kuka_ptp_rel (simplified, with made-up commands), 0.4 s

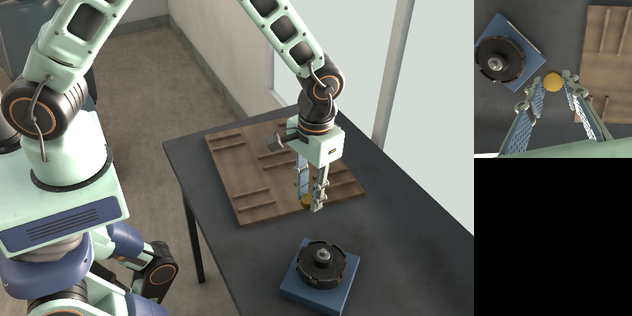R joints 29 35 10 112 -10 34 -23, 454 -157 137, 0 1 -100, -18 98 1, 32. Torso joints 349. Base. Camera 94 -702 800, 27 71 -65, 92 -39 -5

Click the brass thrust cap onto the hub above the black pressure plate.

PTP_REL {A1 9.37, A2 0.86, A3 -0.03, A4 -3.14, A5 0.31, A6 2.25, A7 -9.96}
GRIP(22.6)
